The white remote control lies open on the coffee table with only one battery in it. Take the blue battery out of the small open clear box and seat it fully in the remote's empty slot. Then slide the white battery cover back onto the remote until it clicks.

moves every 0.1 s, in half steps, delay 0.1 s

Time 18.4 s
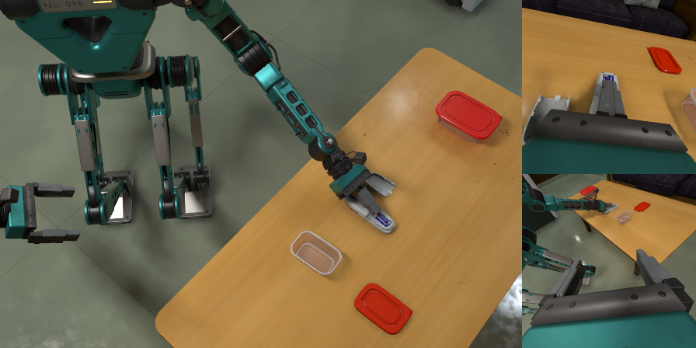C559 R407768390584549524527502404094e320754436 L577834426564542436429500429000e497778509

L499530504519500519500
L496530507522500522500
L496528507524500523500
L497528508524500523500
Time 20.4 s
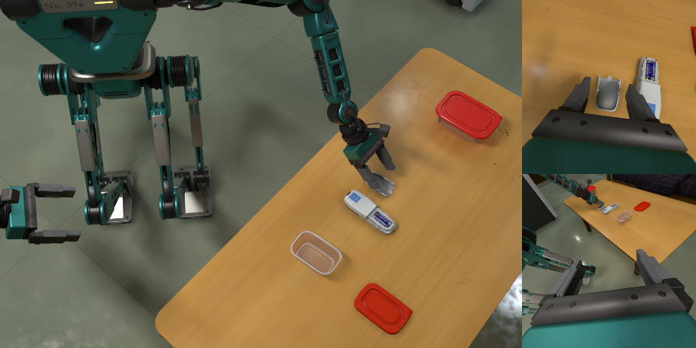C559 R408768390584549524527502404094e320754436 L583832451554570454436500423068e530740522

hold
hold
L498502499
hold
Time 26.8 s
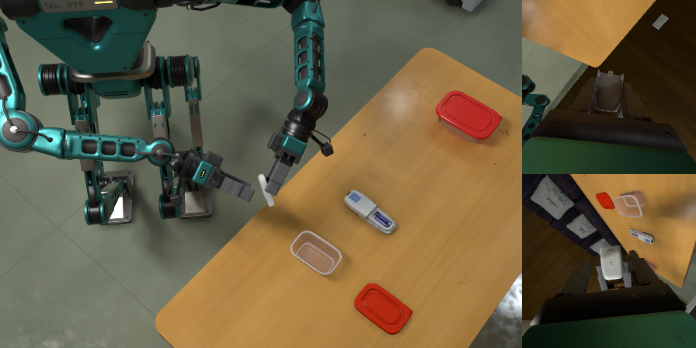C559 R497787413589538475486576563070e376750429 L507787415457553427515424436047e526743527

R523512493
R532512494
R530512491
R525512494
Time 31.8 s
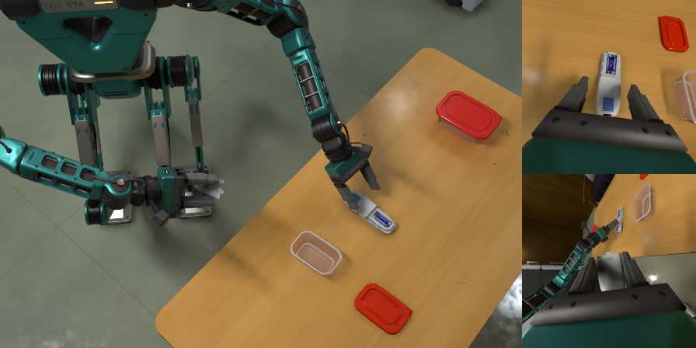C559 R475789416590536525483581444046e360741420 L570831434550571450429500430072e517759523

R461506504451458500500 L498500499
R461506504451458500500
R461506502451460500500 L500500500
R460506501451460500500
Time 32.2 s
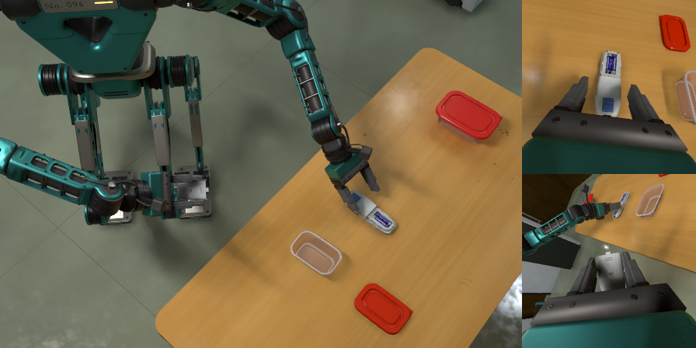C559 R467790417580548537507553416046e358736418 L570831434550571450429500430072e517759522

R460508501451458500500
R462506500454458499500
R466506499460464501500
R471504499466470501500
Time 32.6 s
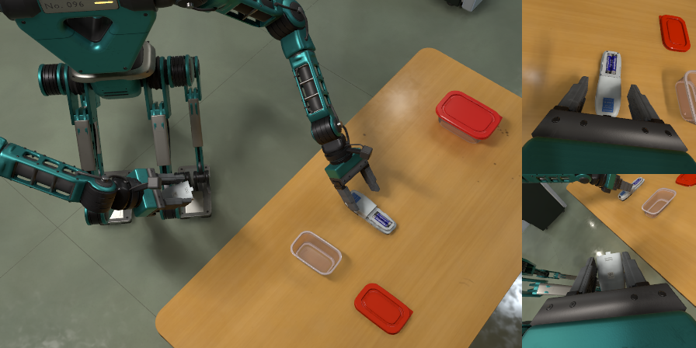C559 R458791417568562539536519409046e355730416 L570831434550571450429500430072e517759522

R479504499475478500500
R485502499484486499500
hold
hold
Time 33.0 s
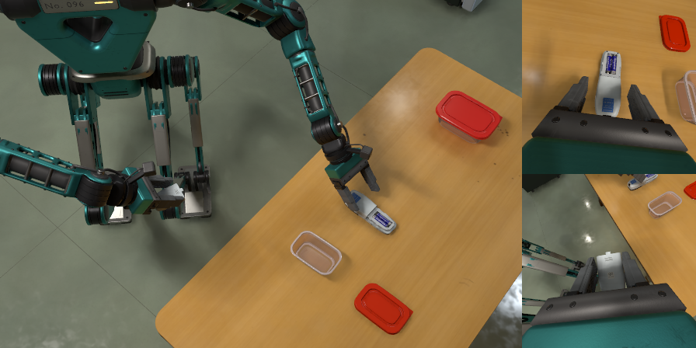C559 R453792417561570537551501414046e353726415 L570831434550571450429500430072e517759522

hold
hold
hold
L497510501500498500500
L496522501500496500500
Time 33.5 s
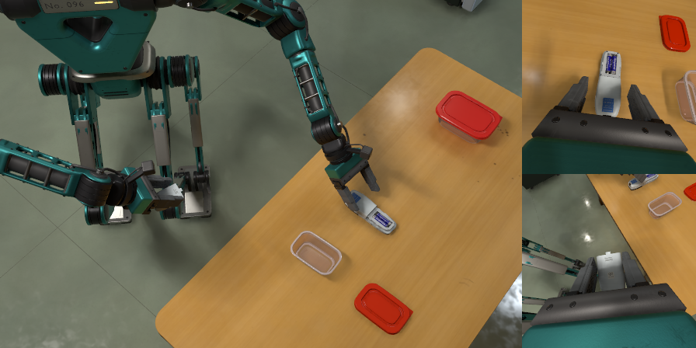C559 R453792417561570537552500414046e353726414 L570831434550571450429500429072e517759522

L494528500500496500500
L494526500500496500500
L496522501500496500500
L497516501
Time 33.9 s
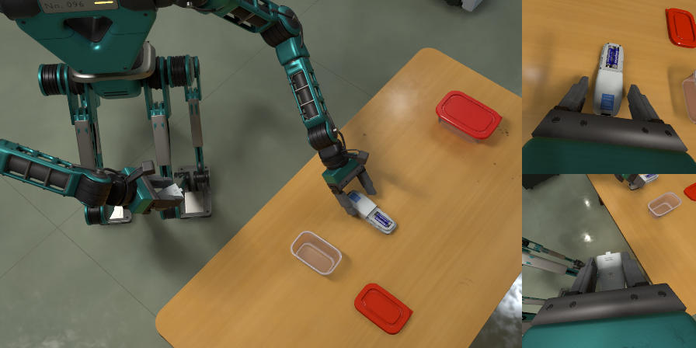C559 R453792417561570537552500414046e353726414 L569837434552571452431500427072e514764520

L497510501
hold
hold
L500498500500500500460
L500500500500500500460
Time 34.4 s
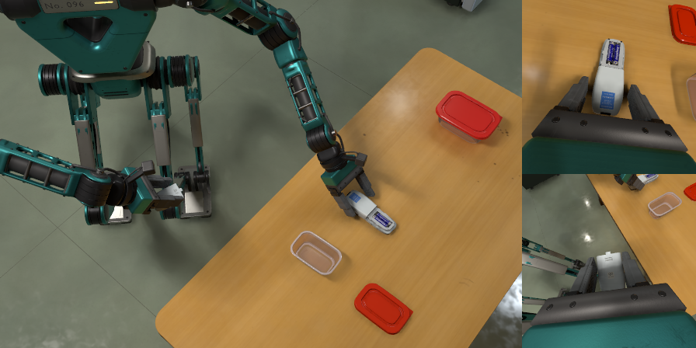C559 R453792417561570537552500414046e353726414 L568839434552571452432500427072e512765519

L500500500500500500460
L500500500500500500460
L500500500500500500460
L500500500500500500460
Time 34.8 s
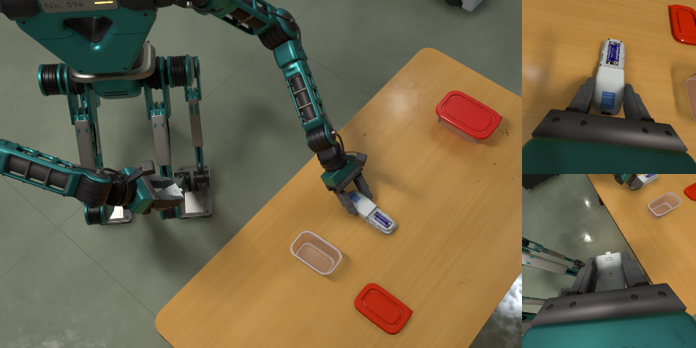C559 R453792417561570537552500414046e353726414 L568839434552571452432500427052e512765519

L500500500500500500490
L500500500500500500490
L500500500500500500490
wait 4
L502478501
L497454501500502500500e514478522
L474444495500516500500e520464534
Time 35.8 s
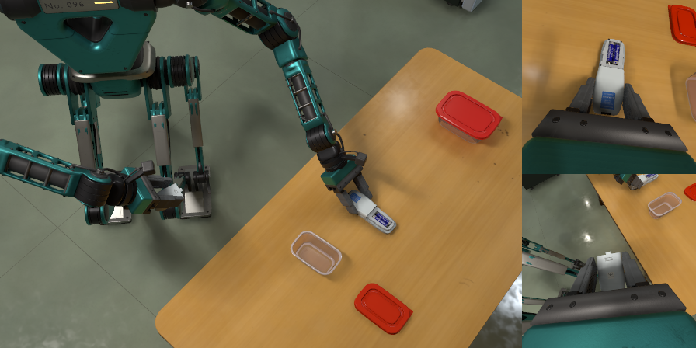C559 R453792417561570537552500414046e353726414 L568837435552571452432500427051e513764520

L444450491500532500500
L417460489500548500500
L398472489500558500500
L387478489500564500500
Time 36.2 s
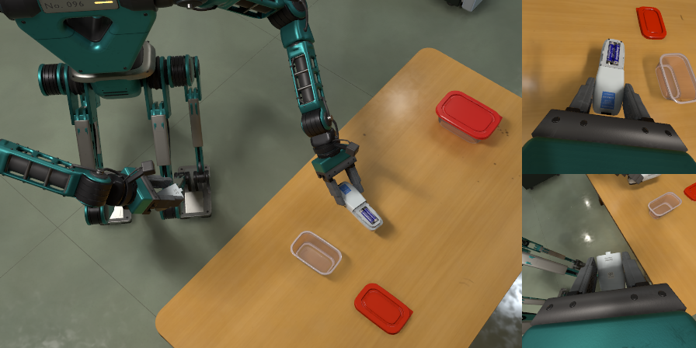C559 R453792417561570537552500414046e353726415 L557826433540571442417501444051e519753528

L386478489499564502500
L385478490499564502500
L386476493499564502500
L387476496500564500500
